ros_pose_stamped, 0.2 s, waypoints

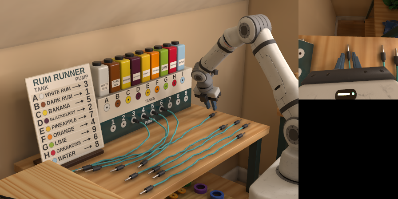R 583 -311 52, 0 -50 -87, -100 -2 0, 23. Base. Camera -349 1429 799, 56 -76 -34, -80 -59 -1
pose: {position: {x: 0.5833, y: -0.3108, z: 0.0523}, orientation: {x: 0.689, y: -0.678, z: 0.181, w: 0.182}}
gripper: {position: 0.0225}
base: {forward: 0.0000, left: 0.0000, turn_left: 0.000}

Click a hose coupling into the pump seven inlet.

pose: {position: {x: 0.5825, y: -0.3128, z: 0.0301}, orientation: {x: 0.689, y: -0.678, z: 0.180, w: 0.181}}
